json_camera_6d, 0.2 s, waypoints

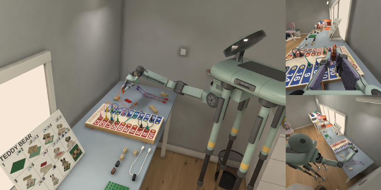R -137 -44 1737, -45 61 -66, -89 -27 36, 11. Base. Camera 1749, 7 -88 -47
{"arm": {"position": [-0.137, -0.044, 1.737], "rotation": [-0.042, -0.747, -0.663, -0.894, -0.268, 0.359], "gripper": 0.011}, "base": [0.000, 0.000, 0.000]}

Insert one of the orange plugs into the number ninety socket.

{"arm": {"position": [-0.132, -0.016, 1.779], "rotation": [-0.049, -0.746, -0.664, -0.886, -0.274, 0.373], "gripper": 0.000}, "base": [0.000, 0.000, 0.000]}
